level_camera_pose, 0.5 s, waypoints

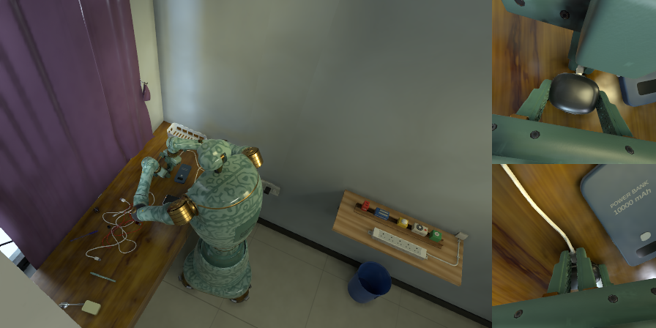R -252 1844 1313, -15 98 -16, 77 1 -64, 10. L -280 1849 1278, 29 88 37, 79 0 -62, 63. Base. Camera 2120, 10 80 60, 99 -12 0
R437961578485598484577501436010 L430962570529588537579500438063 B500500500

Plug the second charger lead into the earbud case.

R436961576484597482577501437005 L430965570529589536579500438053
